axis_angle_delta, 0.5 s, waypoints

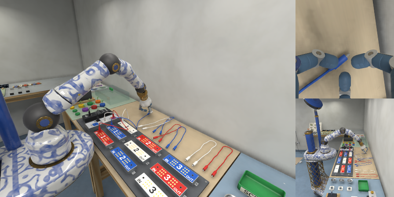R 716 136 30, 44 15 -89, 68 -70 22, 22, tips 0 -19 133, 16 9 133, -16 10 133. Base. Camera 42 -607 538, 62 69 -37, 75 -66 1

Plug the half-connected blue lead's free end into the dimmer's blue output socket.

position: -0.2 -0.2 -2.9; rotation: 0.38 -0.92 0.06 0.5; gripper: 2.2; index: 0.0 0.0 0.0; middle: 0.0 0.0 0.0
base: 0.0 0.0 0.0
